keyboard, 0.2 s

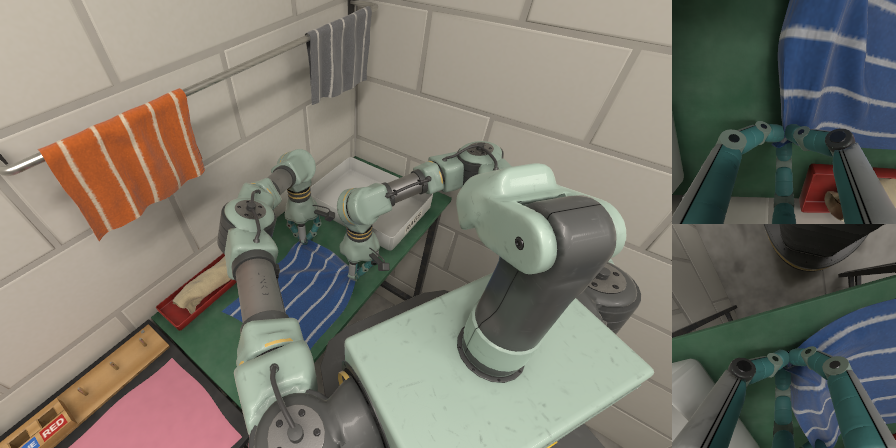R 41 764 568, 3 100 2, -100 3 -9, 4, tips 0 -2 146, 8 10 146, -14 7 143. L -110 764 685, 1 100 -10, 2 -10 -99, 0, tips 0 9 143, 7 -3 142, -7 -4 142. Base. Camera 1625, -2 72 70, 100 3 0

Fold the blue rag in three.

R> a6 r9 s5 i2 l1 z31 L> a6 r8 s8 i2 l1 z26
